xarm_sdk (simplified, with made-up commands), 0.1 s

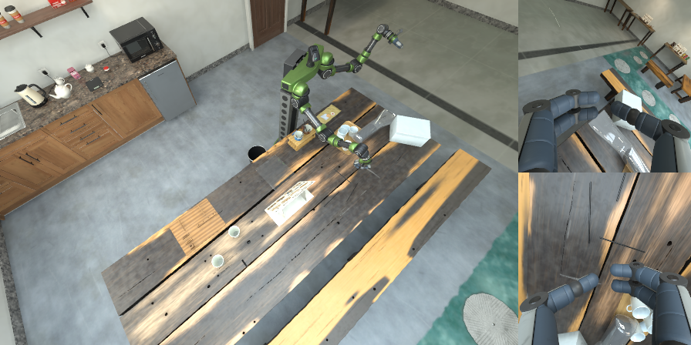R 784 -424 268, 0 1 -100, -99 -15 0, 14, tips 0 -16 130, 12 16 130, -12 15 130. L 584 654 599, 84 20 -51, 42 -83 37, 14, tips 0 16 129, 12 -15 131, -12 -15 131. Base. Camera 676 -1520 1850, -31 34 -89, 82 57 -6
right.set_servo_cartesian([784.4, -424.5, 268.5, -180.0, 0.4, -81.1])
right.set_gripper_position(97)
right.move_thumb(0.0, -16.2, 129.8)
right.move_index(11.5, 15.5, 130.4)
right.move_middle(-11.5, 15.2, 130.3)
left.set_servo_cartesian([583.9, 653.9, 599.1, 144.4, -51.0, 56.0])
left.set_gripper_position(95)
left.move_thumb(0.0, 16.2, 129.1)
left.move_index(11.5, -14.9, 130.7)
left.move_middle(-11.5, -15.1, 130.8)
base.move(0.0, 0.0, 0.0)

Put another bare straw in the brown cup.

right.set_servo_cartesian([783.7, -424.2, 269.2, -180.0, 0.4, -81.1])
right.move_thumb(0.0, -16.5, 129.5)
right.move_index(11.5, 15.4, 130.3)
right.move_middle(-11.5, 15.0, 130.2)
left.set_servo_cartesian([583.5, 654.3, 599.0, 144.4, -51.0, 56.0])
left.set_gripper_position(99)
left.move_thumb(0.0, 16.8, 129.6)
left.move_index(11.5, -14.9, 130.3)
left.move_middle(-11.5, -15.3, 130.9)
base.move(26.9, -4.6, 0.8)
